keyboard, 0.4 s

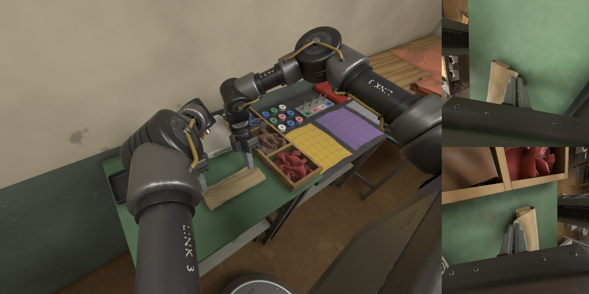R 133 583 447, 31 86 -40, 49 -51 -71, 2. L -32 589 352, 30 86 -40, -48 50 72, 2. Base. Camera 615, 3 74 67, 100 -5 0

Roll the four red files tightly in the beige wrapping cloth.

R> a4 f2 w6 e1 x2 L> a4 w6 z2
